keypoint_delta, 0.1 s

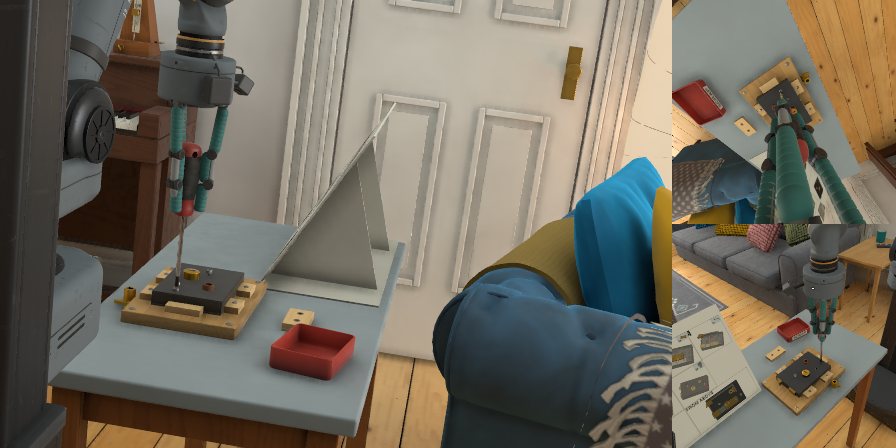R -164 359 1480, 0 100 -1, -100 0 -6, 28. Camera 529, 3 24 97, 99 -12 0

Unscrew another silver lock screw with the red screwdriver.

R500505499471501498528501501
